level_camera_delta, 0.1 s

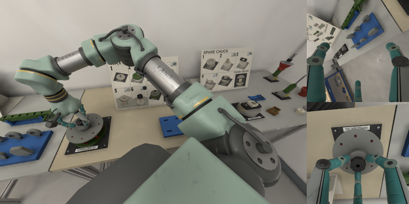R -333 399 265, 0 100 0, -92 0 40, 46, tips 0 -31 146, 27 15 146, -27 16 146. L -539 248 50, -53 76 38, 85 51 15, 142, tips 0 82 147, 71 -41 147, -71 -41 147. Base. Head -40 46. Camera 518, 0 72 70, 100 0 0

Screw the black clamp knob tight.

R500500500500498500501t500500500i499500500m500500500 L500500500m500500500 B500500500
